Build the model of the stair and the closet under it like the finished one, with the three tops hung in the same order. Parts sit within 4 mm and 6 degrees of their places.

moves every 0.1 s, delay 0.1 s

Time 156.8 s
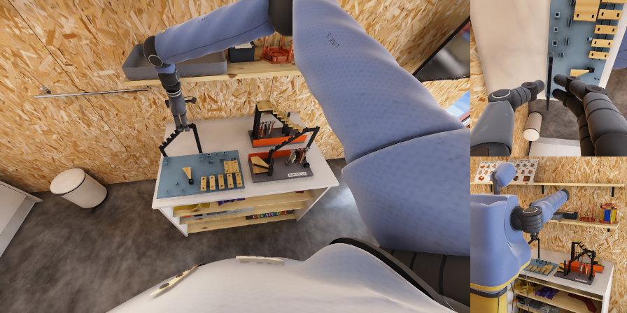C552 R433642414498600505512505401015t500481676i515519678m485518678e532520377 E491552

R499499499
hold
Rt500503500i500496500m500496500
Rt500504500i500495500m500495500
Ri500495500m500495500
Rt500504500i500495500m500495500
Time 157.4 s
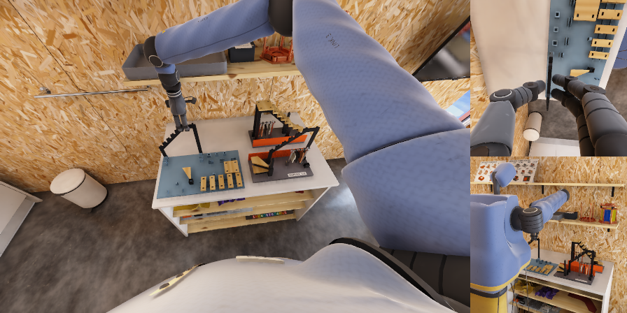C552 R433642414498600505512505401009t500484676i515515678m485515678e532520377 E491552

Rt500504500i500495500m500495500
Rt500504501i500495500m500495500
Rt500503499i500497499m500497499
Rt500511495i500491496m500491496
Rt500519489i500485492m500485492
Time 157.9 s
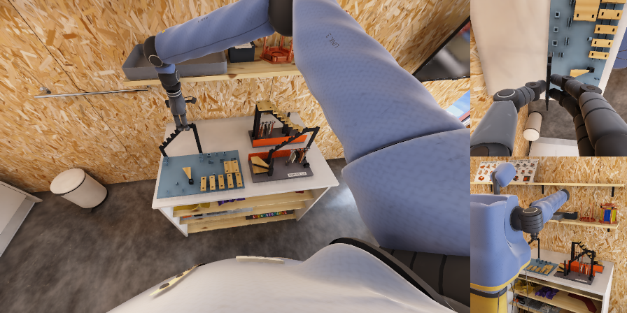C552 R433642414498600505512505401003t500486677i515511679m485511679e532520377 E491552

Rt500522489i500483492m500483492
Rt500522489i500483492m500483492
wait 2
R499488499
R499478499
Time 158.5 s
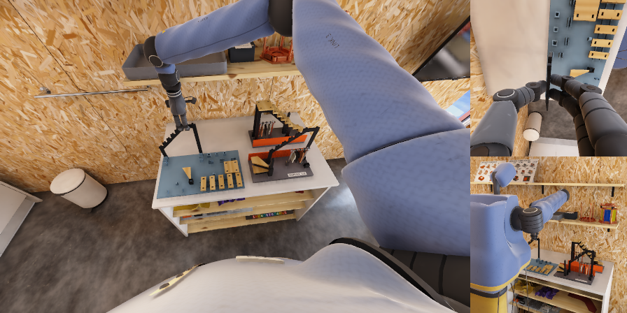C552 R433641414498600504512505401000t500488676i515510678m485510678e532520377 E491552

R500473499
R500473496e499485496
R502478487499500499500
R505487475
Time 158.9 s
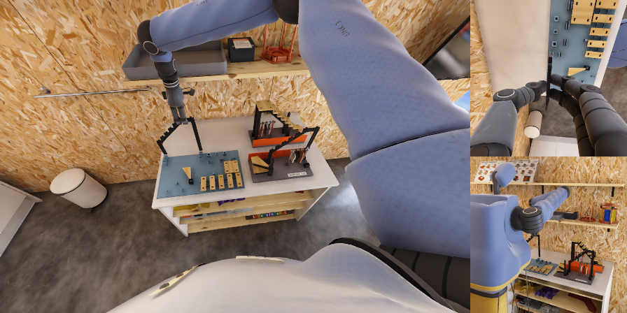C552 R434630413498600505512505401000t500488676i515510678m485510678e534513376 E491552

R509494463499500500500
R513497453498500500500
R514498448497500499500e514488498
R513498448497500499500e508481495
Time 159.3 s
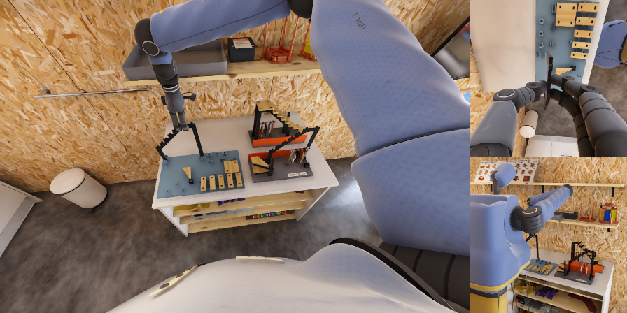C552 R438628396498600503512503401000t500488676i515510678m485510678e541510376 E491552

R512498448497500499500e510487497
R513499448497500499500e513497500
R517500450496500500500e515501501
R522500453
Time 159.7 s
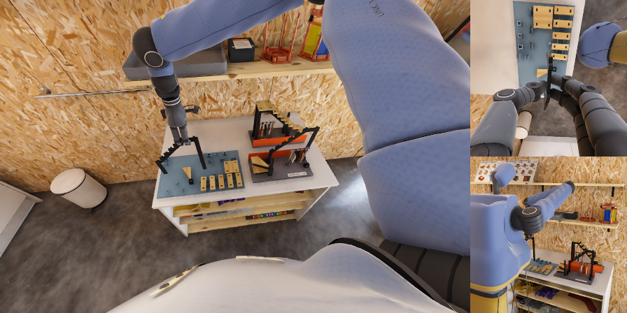C552 R444628373499600500512500401000t500488676i515510678m485510678e546504374 E491552

R531498463497500500500
R541498472497500499500
R548499486
R551499498e551500496
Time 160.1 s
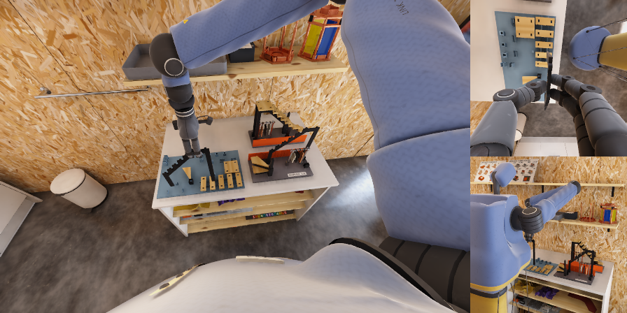C552 R460628359499600497512497401000t500488676i515510678m485510678e558504375 E491552

R551499504e552499493
R551499505e552499491
R551499506
R550499506
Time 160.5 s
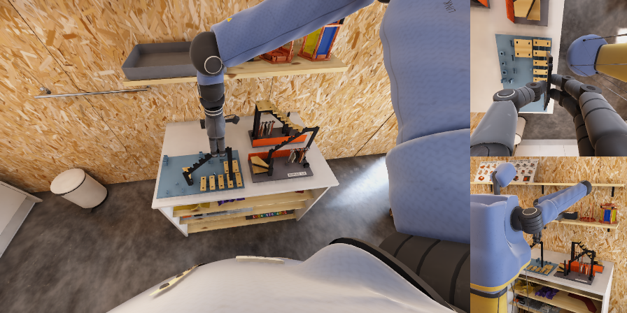C552 R483628361499600496512496401000t500488676i515510678m485510678e581503371 E491552

R551499506
R551498506e552502482
R551498506e552502479
R550499505e551506478
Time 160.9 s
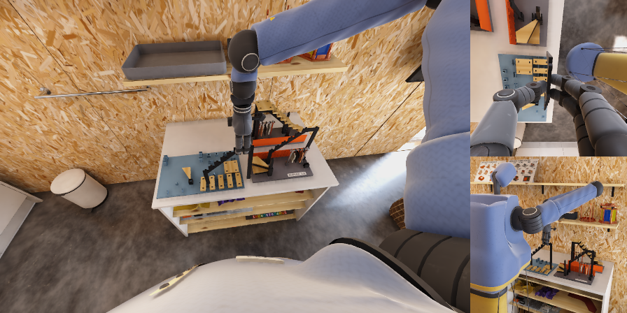C552 R506628364499600496512496401000t500488676i515510678m485510678e604504364 E491552

R551499506e550505475
R550498507
R551499506
R551499505e547510470
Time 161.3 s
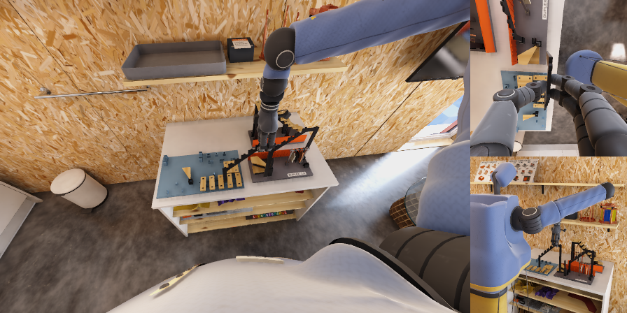C552 R529628367499600496512496401000t500488676i515510678m485510678e627506353 E491552

R550498506e544509468
R549498506e542510467
R550498506e540512466
R550498506e538513466
